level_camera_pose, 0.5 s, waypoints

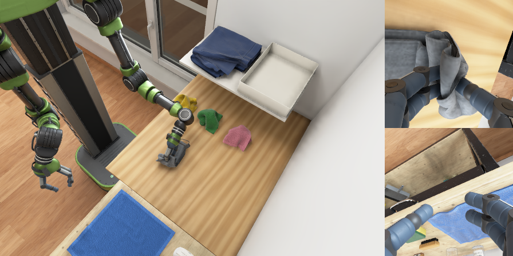R -486 1010 318, 24 91 -34, 86 -4 51, 37, tips 0 -27 146, 12 27 146, -12 27 146. L -65 1169 524, -25 85 -46, -41 -53 -74, 6, tips 0 12 145, 12 -12 147, -12 -11 147. Base. Camera 1241, 4 85 52, 100 -5 0
R379752329524591466586496551037t500500500i500500500m500500500 L484792381475585454459447426006t500500500i500500500m500500500 B500500500

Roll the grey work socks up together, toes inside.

L489794388463565434468424444000t500468481i500526487m500525486
